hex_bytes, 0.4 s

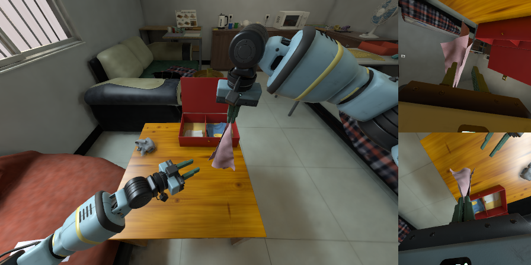R 106 278 342, 0 100 7, -98 -1 18, 2. L -23 469 279, 80 20 56, -57 0 82, 35. Base. Head 0 45. Camera 1232, 0 71 71, 100 0 0

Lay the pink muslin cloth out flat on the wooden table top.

800800800800800800F8F80A8028A1800800800AF4800800800800800
